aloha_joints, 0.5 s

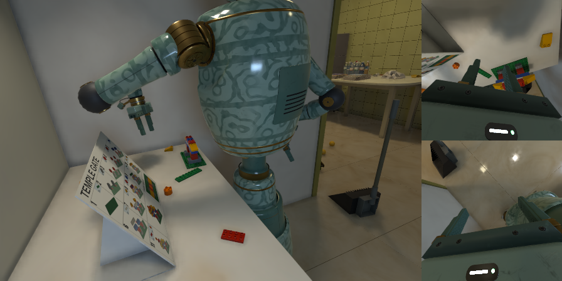R joints -44 9 0 117 134 111 113, 26 -334 732, -34 -30 -89, -62 78 -3, 110. L joints 56 51 -61 106 117 -119 116, 403 258 952, -16 -7 -98, 45 -89 -1, 50. Torso joints 396. Base. Camera -492 624 1240, 72 -59 -37, -66 -75 -8
[0.973, 0.894, -1.073, 1.851, 2.037, -2.073, 2.030, 0.46, -0.760, 0.151, -0.004, 2.045, 2.341, 1.929, 1.979, 1.00, 0.396, 0.000, 0.000, 0.000]

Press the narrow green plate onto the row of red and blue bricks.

[0.751, 1.026, -1.049, 2.078, 1.801, -1.818, 2.371, 0.46, -0.761, 0.152, -0.004, 2.048, 2.341, 1.931, 1.978, 1.00, 0.396, 0.000, 0.000, 0.000]
